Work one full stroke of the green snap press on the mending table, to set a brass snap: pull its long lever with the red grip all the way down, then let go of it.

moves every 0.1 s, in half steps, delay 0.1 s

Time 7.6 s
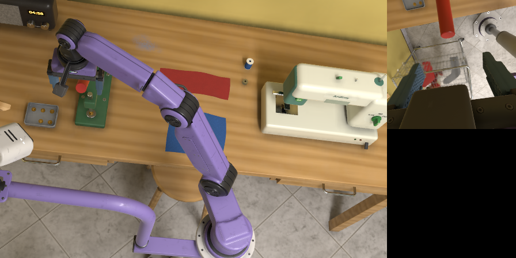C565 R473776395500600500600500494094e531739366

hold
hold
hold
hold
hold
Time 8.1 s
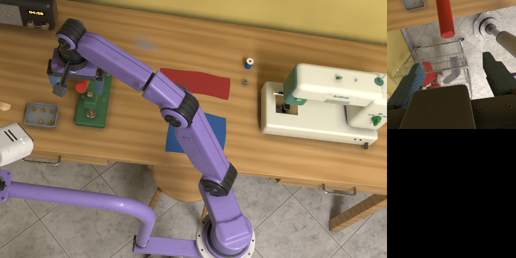C565 R473776395500600500600500494094e531739366

hold
hold
hold
hold
hold
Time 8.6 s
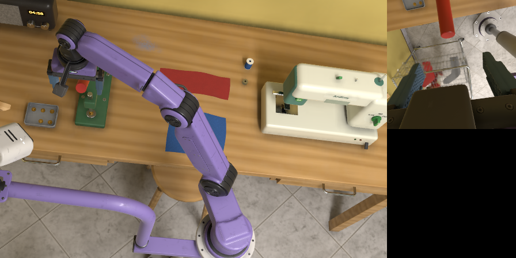C565 R473776395500600500600500494094e531739366

done
